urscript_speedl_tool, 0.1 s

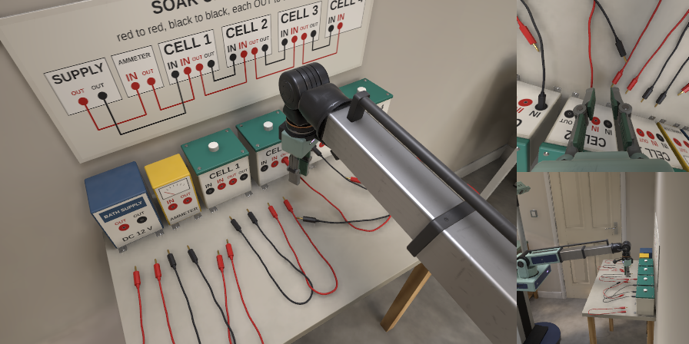R 64 533 510, 0 100 0, -63 0 -78, 25. Base. Camera 629, -4 72 70, 100 6 0

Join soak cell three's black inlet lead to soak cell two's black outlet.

speedl(in_tool([0.065, 0.067, 0.000, 0.00, -0.01, -0.66]), a=5)
rq_move(190)
set_base([0.000, 0.000, 0.00])
